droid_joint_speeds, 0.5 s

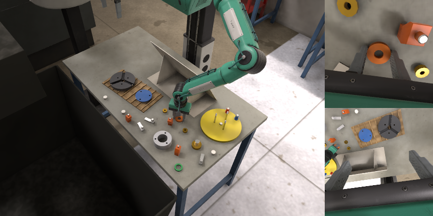R joints 90 16 -69 102 -85 111 -93, 501 5 1400, 0 0 -100, 0 -100 0, 110. L joints 51 61 -106 102 53 -49 -92, 392 369 873, 0 0 -100, 50 -87 0, 43. Torso joints 912. Base. Camera 1043 1001 2023, -42 -50 -76, -76 65 -1

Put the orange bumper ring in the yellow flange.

[0.00, 0.00, 0.00, 0.00, 0.00, 0.00, 0.00, 0.00, 0.05, 0.08, 0.02, 0.10, 0.02, -0.06, 0.00, 0.70, 0.000, 0.000, 0.000, 0.000]
